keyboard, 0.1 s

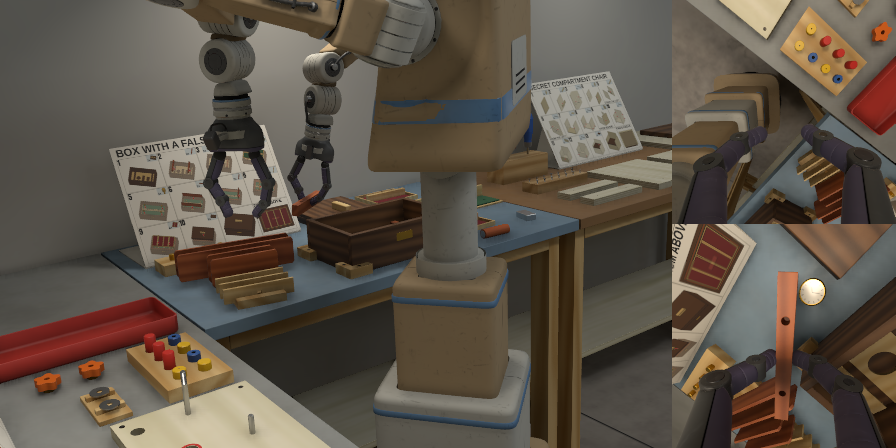R -97 437 1800, -22 97 5, 92 23 -32, 11, tips 0 -13 145, 0 14 146. L -171 307 1220, 0 100 0, -95 0 30, 34, tips 0 26 146, 0 -25 147. Base. Camera 1381, -2 27 96, 100 7 0

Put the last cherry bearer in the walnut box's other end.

R> d14 r3 s16 q8 j1 x11 L> x1
